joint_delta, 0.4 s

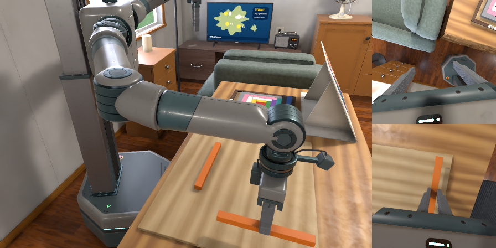R joints 74 82 -77 63 -91 86 6, 471 -800 77, 0 0 -100, -42 -91 0, 21. L joints 107 68 -79 125 112 -108 61, 433 358 294, 0 0 -100, 0 -100 0, 128. Torso joints 582. Base. Camera 276 -1203 595, 5 86 -51, 100 -7 -3

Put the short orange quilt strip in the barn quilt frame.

R528496524662482556665497 L499500500500499501500500 B500500500
